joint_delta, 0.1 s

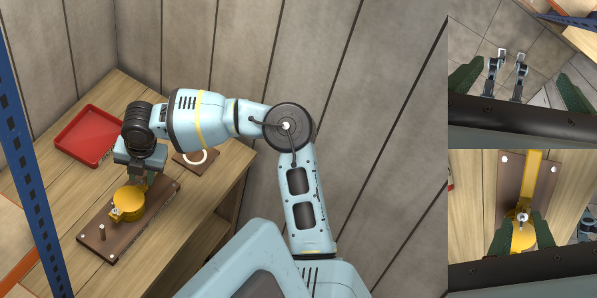R joints 0 122 14 88 119 -72 95, 491 -521 945, 0 0 -100, -100 -3 0, 31. L joints 146 6 -86 88 -65 97 -96, 430 -40 1075, 0 0 -100, 0 -100 0, 110. Torso joints 357. Base. Camera 238 244 2231, 5 -57 -82, -97 -21 8

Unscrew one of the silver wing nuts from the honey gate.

R487496498505493517508500 L500500500501500500501500 B500500500
